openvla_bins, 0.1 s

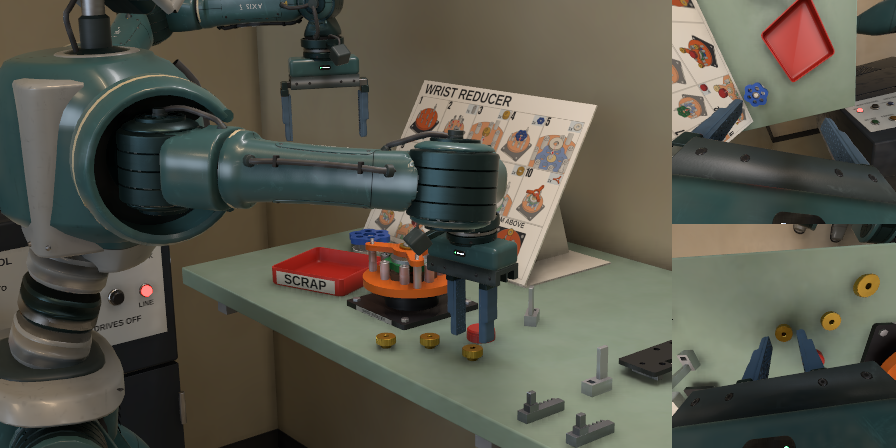R 175 134 1439, 4 96 27, -70 -16 69, 35. L -16 -152 1831, 4 96 26, -99 7 -10, 110. Base. Camera 554, -4 -96 -26

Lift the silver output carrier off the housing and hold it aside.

127 110 127 128 134 130 82 128 128 128 128 128 128 255 128 128 128
